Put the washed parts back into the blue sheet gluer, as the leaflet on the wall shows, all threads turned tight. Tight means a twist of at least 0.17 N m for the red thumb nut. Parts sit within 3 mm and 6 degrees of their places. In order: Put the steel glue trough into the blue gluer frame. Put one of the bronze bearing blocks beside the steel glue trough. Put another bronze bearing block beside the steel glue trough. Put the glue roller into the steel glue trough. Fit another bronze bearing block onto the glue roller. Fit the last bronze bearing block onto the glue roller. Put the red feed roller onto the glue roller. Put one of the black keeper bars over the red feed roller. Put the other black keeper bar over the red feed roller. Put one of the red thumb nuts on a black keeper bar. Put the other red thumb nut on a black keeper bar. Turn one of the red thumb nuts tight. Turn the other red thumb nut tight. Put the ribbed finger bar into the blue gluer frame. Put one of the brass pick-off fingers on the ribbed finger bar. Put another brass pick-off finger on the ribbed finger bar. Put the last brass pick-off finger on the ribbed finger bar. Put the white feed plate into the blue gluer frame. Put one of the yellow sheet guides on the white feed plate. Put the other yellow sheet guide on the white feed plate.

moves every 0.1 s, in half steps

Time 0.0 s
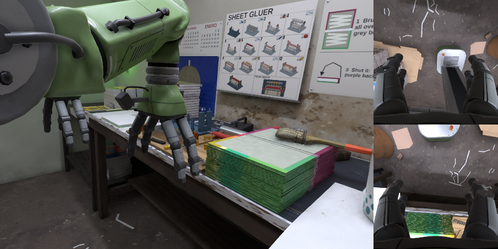C515 R491550352500600500425500566126t518426647i518574647m482574647r482426647e466503281 L426550387500600500575500434126t518574647i518426647m482426647r482574647e386511325

R500498498 L500498498t500499500i500501500m500501500r500499500
R504496481500506500500t500506500i500494500m500494500r500506500 L511500509500490500500t500494500i500506500m500506500r500494500
R513494456500516500500t500512500i500489500m500489500r500511500 L529502527500474500500t500488500i500512500m500512500r500488500e522496532
R524490425500530500500t500511500i500489500m500489500r500511500e497502474 L539504528500460500500t500489500i500512500m500512500r500488500e526490535
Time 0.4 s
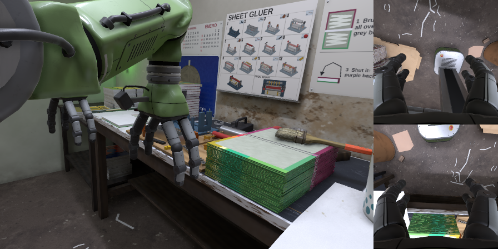C515 R493550347500600500430500571114t518435647i518565647m482565647r482435647e466503278 L429551391500600500582500443114t518565647i518435647m482435647r482565647e388511328

R533486398500540500500t500509499i500489499m500489499r500510499e484504427 L540502514502452500500t500491500i500511500m500511500r500489500
R537486381500546500500t500506500i500489500m500489500r500511500e476500416 L540504477502446500500t500494500i500511500m500511500r500489500
R535484377500548500500t500505500i500489500m500489500r500511500e484498451 L541504439502438500500t500495500i500511500m500511500r500489500e494506479
R529484396498542500500t500505500i500488500m500488500r500512500e473500443 L552506406500430500500t500495500i500510500m500510500r500490500e486504467
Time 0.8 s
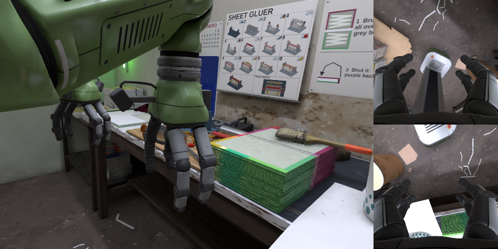C515 R500546324499600500456499590093t518443647i518553647m482553647r482447647e462504262 L438552384499600500598501480093t518557647i518448647m482448647r482552647e390512329

R521490421500530498500t500507500i500489500m500489500r500511500e477500460 L563506394500420498500t500493500i500504500m500504500r500496500e486506469
R513496454498518498500t500508500i500489500m500489500r500511500 L566510388500416498500t500492500i500504500m500504500r500496500e489512477
Rt500508500i500495500m500495500r500505500 L561512382500414498500t500499500i500506500m500506500r500494500e488510479
Rt500509500i500495500m500495500r500505500 L551510380498416500500t500487500i500526497m500526497r500474497e486506481
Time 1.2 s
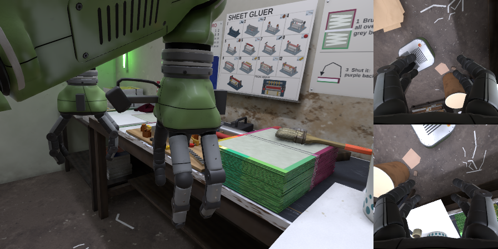C515 R503546316500600500466500594073t518452647i518542647m482542647r482458647e459505257 L451554361500600501592500538080t518551647i518454647m482454647r482546647e388513324

Rt500509500i500496500m500496500r500504500 L537510379498418498500t500499500i500501500m500501500r500499500e484506486
Rt500499500i500499500m500499500r500501500e500498500 L523508397498432498500t500491499i500506499m500506499r500494499e485510490
Rt500508499i500482497m500482497r500518497 L511504422498450498500t500503500i500487501m500487501r500513501
Rt500503500i500499500m500499500r500502500 L505502453498472500500t500502500
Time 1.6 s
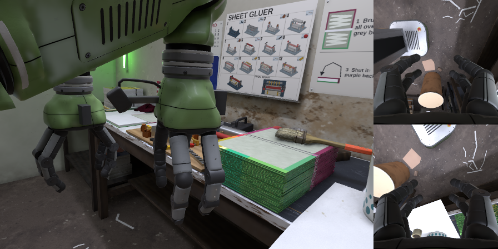C515 R503546316500600500466500594057t518459646i518533646m482533646r482467646e459504257 L456555342500600501568499573070t518544647i518459647m482459647r482541647e385515321

Rt500505500i500501500m500501500 L502500480498488500500
hold
hold
hold
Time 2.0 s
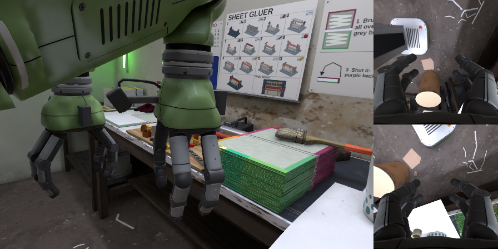C515 R503546316500600500466500594060t518462647i518538646m482538646r482463647e459504257 L456555341500600500566500575077t518547647i518453647m482453647r482547647e385515321

B502501500
B507503499
B514506497
B521509496
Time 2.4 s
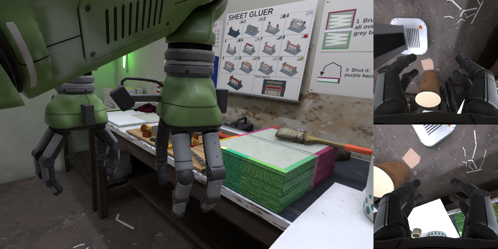C515 R504545318500600500466500594060t518462647i518538646m482538646r482463647e459504259 L457555343500600500567500575078t518547647i518453647m482453647r482547647e386515324

B528512495
B535514494
B541517493
B547519492
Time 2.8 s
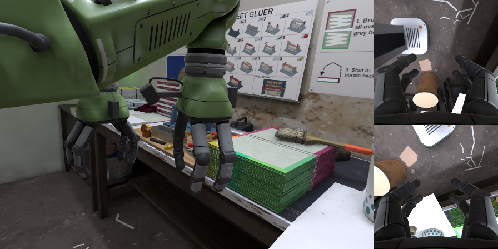C515 R510546333500600500468500595060t518462647i518538646m482538646r482463647e464504272 L464555358500600500568500573078t518547647i518453647m482453647r482547647e391515338

B552521491
B556522491
B559524490
B562526489
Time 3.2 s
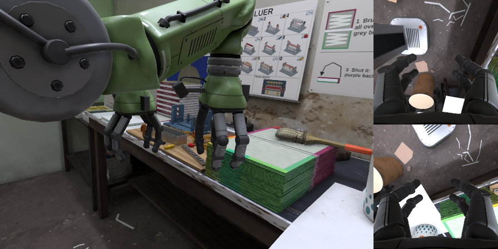C515 R520546353500600500471500596060t518462647i518538646m482538646r482463647e472504294 L474555380500600500570500571078t518547647i518453647m482453647r482547647e401515361

B563526489
B564526489
B565526489
B565527489
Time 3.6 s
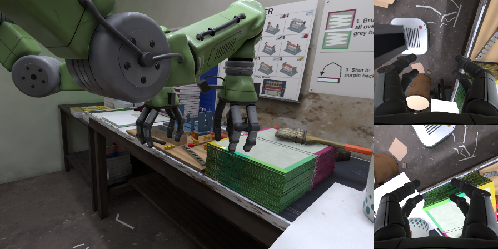C515 R532546377500600500474500596060t518462647i518538646m482538646r482463647e482504318 L487555405500600500572500569078t518547647i518453647m482453647r482547647e413515388

B564526489
B561525489
B559524490
B554523491
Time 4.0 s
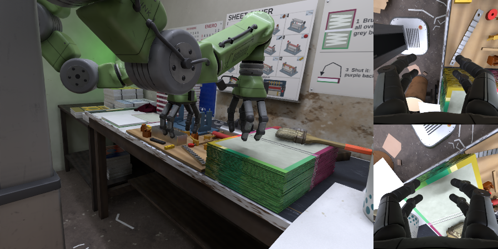C515 R544546399500600499477501597060t518462647i518538646m482538646r482463647e492504342 L500556428500600500574501567078t518547647i518453647m482453647r482547647e426515414

B550521492
B545519492
B540516493
R499500508 B533513494
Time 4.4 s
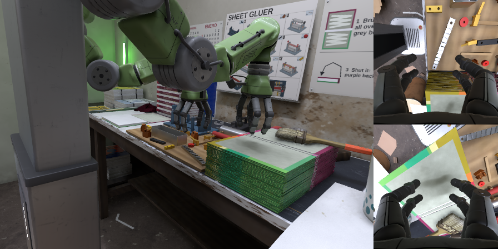C515 R553546414500600500479501598060t518462647i518538646m482538646r482463647e501504359 L510555444500600500576500565078t518547647i518453647m482453647r482547647e436515433

B527511496
B519511499
B511509501
hold
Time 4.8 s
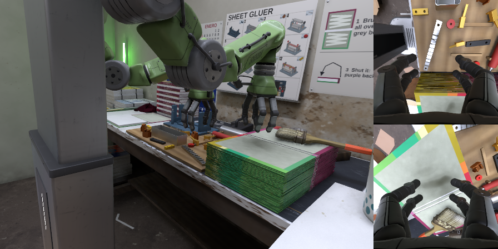C515 R558546419500600500480500598060t518462647i518538646m482538646r482463647e505504367 L515555450499600500576500565078t518547647i518453647m482453647r482547647e441515441

B501509501
B500519501
B501533502
B501544503
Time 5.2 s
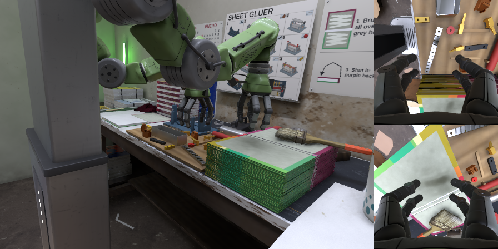C515 R553545422500600501480498598060t518462647i518538646m482538646r482463647e502504374 L510554453499600502577500564078t518547647i518453647m482453647r482547647e437515447

B502554504
B505558501
B510561496
B512561492
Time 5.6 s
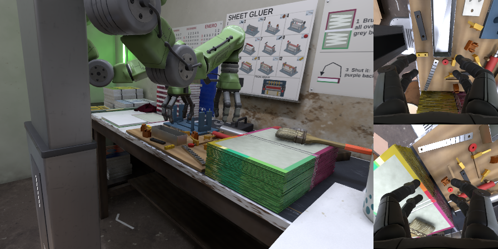C515 R534546450501600499479502598060t518462647i518538646m482538646r482462647e489504393 L491556480500600499576500565078t518547647i518453647m482453647r482547647e419516464

B511558493
B507547499
B504533503
B503518505
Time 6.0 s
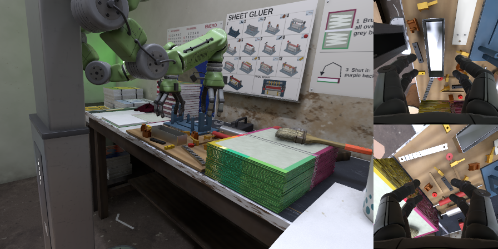C515 R526545463500600499480501598060t518462647i518538646m482538646r482462647e474504408 L483555494500600500576500564078t518547647i518453647m482453647r482547647e411515484

hold
L505504508500500500500
hold
hold
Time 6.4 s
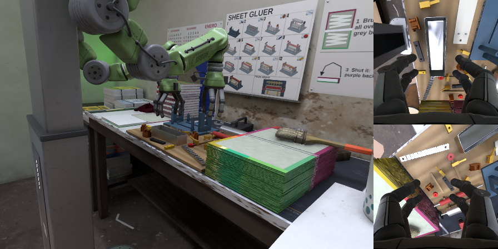C515 R527546462500600500479500598060t518462647i518538646m482538646r482462647e475504410 L484555494500600500576500565078t518547647i518453647m482453647r482547647e411515484

hold
hold
hold
hold
